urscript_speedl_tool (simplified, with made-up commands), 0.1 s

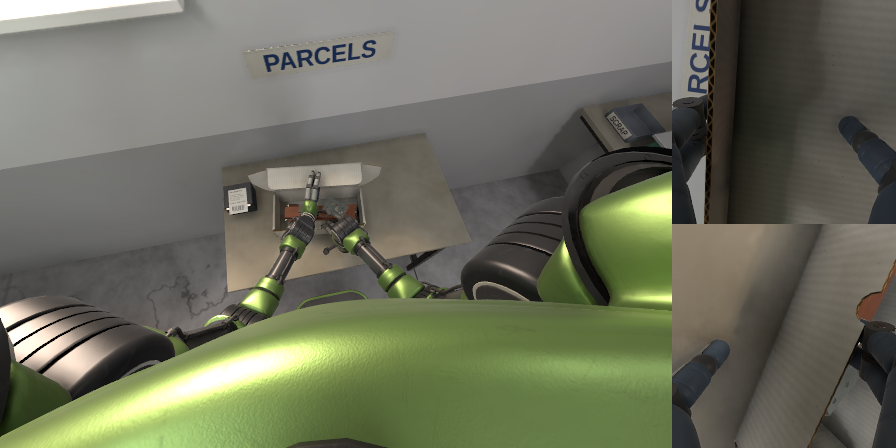R -15 963 321, -36 82 45, -51 -57 64, 88, tips 0 -53 146, 12 52 147, -12 52 146. L -72 815 489, 20 -12 97, 3 99 12, 89, tips 0 53 145, 12 -52 147, -12 -53 147. Base. Head -12 69. Camera 1814, 0 93 36, 100 0 0

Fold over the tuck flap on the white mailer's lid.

right: speedl(in_tool([0.000, 0.000, 0.000, 0.00, 0.00, 0.00]), a=5)
right: rq_move(82)
right: set_thumb([0.000, 0.000, 0.000])
right: set_index([0.000, 0.000, 0.000])
right: set_middle([0.000, 0.000, 0.000])
left: speedl(in_tool([0.005, -0.082, -0.010, -0.26, 0.08, -0.06]), a=5)
left: rq_move(106)
left: set_thumb([0.000, 0.000, 0.000])
left: set_index([0.000, 0.000, 0.000])
left: set_middle([0.000, 0.000, 0.000])
set_base([0.000, 0.000, 0.00])
set_head([0.00, 0.00])
